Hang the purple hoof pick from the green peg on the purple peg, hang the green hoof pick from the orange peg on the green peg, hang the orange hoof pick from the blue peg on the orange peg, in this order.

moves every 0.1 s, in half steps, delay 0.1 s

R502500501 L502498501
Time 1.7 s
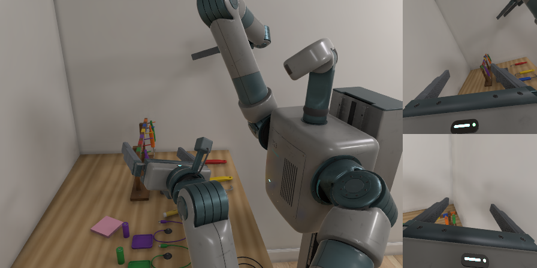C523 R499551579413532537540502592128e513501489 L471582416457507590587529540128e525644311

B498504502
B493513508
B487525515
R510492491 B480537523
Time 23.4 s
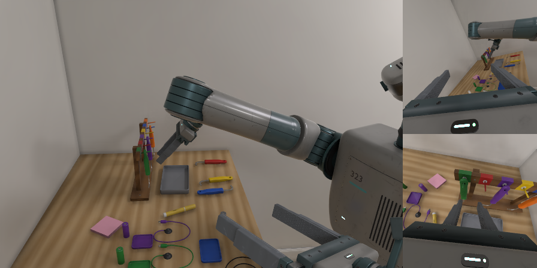C523 R461637510434575495492500600046e493555434 L520582355439507579577529557128e594644263

R492500635
R490498636
R491498633
R491498633
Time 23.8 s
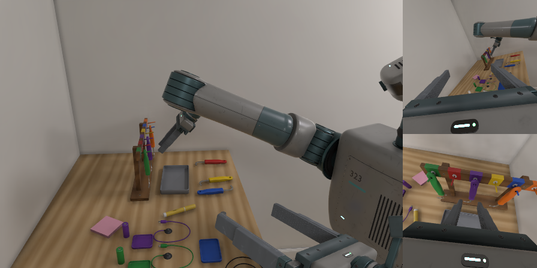C523 R459637532435576494492500600046e490556456 L520582355439507579577529557128e594644263

R492498629
R492498621
R494496597502502499500
R496496569
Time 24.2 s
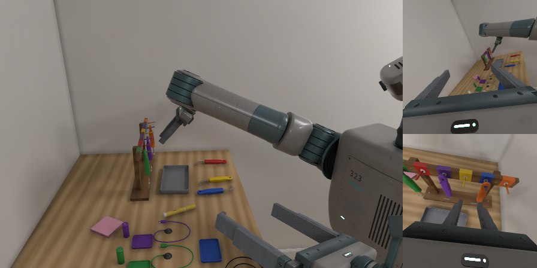C523 R458637554435576494492501600046e490560476 L520582355439507579577529557128e594644263

R498496538
hold
hold
hold
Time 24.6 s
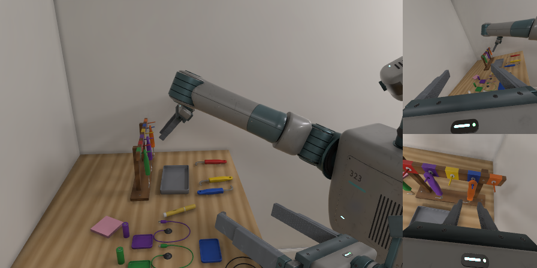C523 R457637561436576495492500600046e491562484 L520582355439507579577529557128e594644263

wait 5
R493498498
R482502497
R465506493e496504493
R454508492
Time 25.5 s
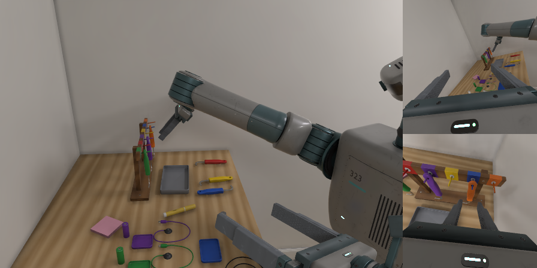C523 R456637561435576495493500600046e491562483 L520582355439507579577529557128e594644263

R448510492
R450510493
R459508495
R470504496
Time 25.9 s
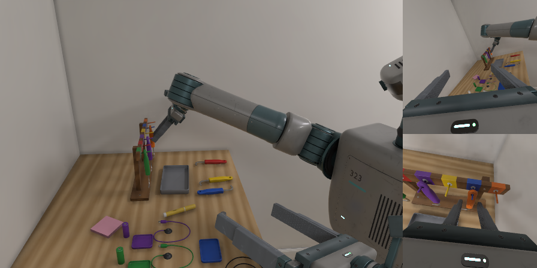C523 R447640560436576495493500600046e490563482 L520582355439507579577529557128e594644263

hold
R493498498
hold
R502498499500500500466
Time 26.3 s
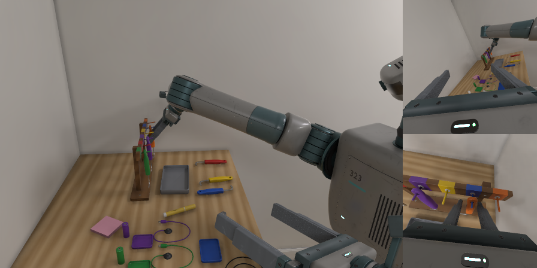C523 R443641559436576495493500600046e489565481 L520582355439507579577529557128e594644263

hold
hold
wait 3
R510494499
R519490501
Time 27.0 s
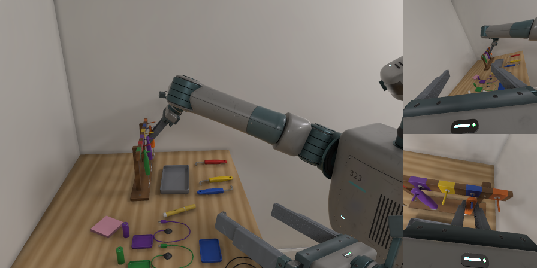C523 R443641559436576495493500600024e489565482 L520582355439507579577529557128e594644263

R535488501
R551486505
R565486517
R566484536
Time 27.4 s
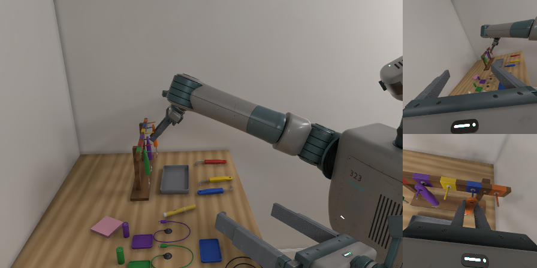C523 R447640560436576496493500600024e490563482 L520582355439507579577529557128e594644263

R545488564
R515494585
R485500575
R470502548501500502500
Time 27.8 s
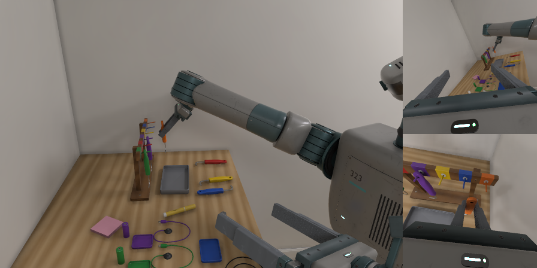C523 R455638569436577495492500600024e493563491 L520582355439507579577529557128e594644263

R474500520
hold
R498496501
hold
